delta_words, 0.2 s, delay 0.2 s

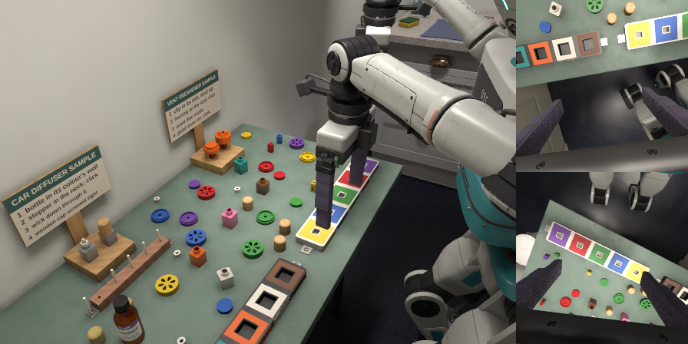R 238 419 875, 0 100 0, -24 0 -97, 128. L 127 477 581, 0 100 0, 55 0 83, 128. Base. Camera 1538, -3 58 82, 100 5 0

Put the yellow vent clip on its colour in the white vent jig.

R left 3 down 1 away 2 tipaway 0 L left 3 down 2 away 3 tipaway 0 B560495399
